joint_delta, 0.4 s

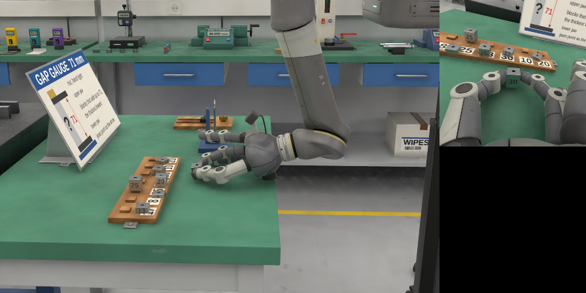R joints -39 89 2 113 78 -112 131, 536 166 876, 96 -6 -27, -2 -99 15, 20, tips 0 -22 176, 30 108 170, 0 21 178, -30 99 175. Torso joints 977. Base. Camera 441 1365 1298, 5 -95 -30, -100 -5 -1

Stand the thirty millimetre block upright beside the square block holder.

R522465508529448555461510t500494500i500503498m500505500r500503499 B500500500
